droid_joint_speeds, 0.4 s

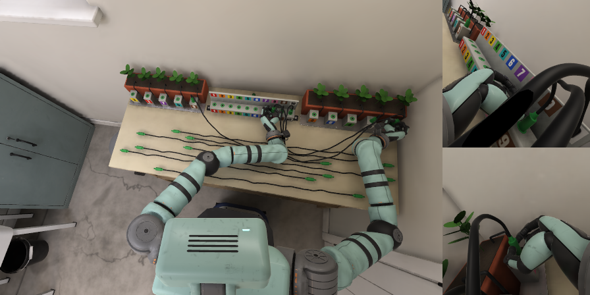R joints 34 60 -23 83 148 77 -39, 633 -558 77, 93 -18 -31, -19 -98 -1, 3, tips 17 28 90, 16 49 91, 6 38 53. L joints 81 -2 -83 53 133 111 -22, 635 -94 65, 94 -32 -10, -32 -95 3, 3, tips 17 -28 90, 16 -48 91, 6 -38 53. Torso joints 215. Base. Camera 195 -36 940, 25 15 -96, 18 -98 -10

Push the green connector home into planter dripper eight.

[0.00, 0.00, 0.00, 0.00, 0.00, 0.00, 0.00, 1.00, 0.000, 0.000, 0.000, 0.000, 0.000, 0.000, 0.000, 0.000, 0.000, -0.04, 0.12, 0.00, 0.18, -0.01, -0.10, 0.03, 1.00, 0.000, 0.000, 0.000, 0.000, 0.000, 0.000, 0.000, 0.000, 0.000, 0.000, 0.000, 0.000, 0.000]
